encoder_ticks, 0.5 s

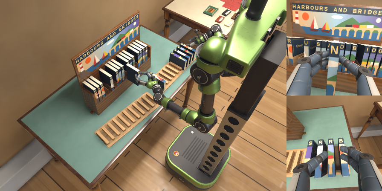R joints 47 -5 108 59 -102 41, 478 -403 186, 71 0 -71, -1 -100 0, 29, tips 0 -24 145, 12 22 147, -12 22 147. L joints -5 -18 98 116 -34 -31, 557 143 239, 99 7 12, 7 -100 1, 18, tips 0 17 144, 12 -18 146, -12 -18 146. Torso joints 717. Base. Camera -154 981 1480, 37 -47 -80, -78 -62 0
2577,1991,3282,2717,885,2514,29,0,-24,145,12,22,147,-12,22,147,1987,1844,3159,3367,1657,1693,18,0,17,144,12,-18,146,-12,-18,146,717,0,0,2048

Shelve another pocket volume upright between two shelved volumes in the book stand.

2578,1991,3282,2717,885,2514,30,0,-24,145,12,23,147,-12,23,147,1991,1873,3136,3363,1654,1697,3,0,-4,135,12,-1,139,-12,-1,139,717,0,0,2048
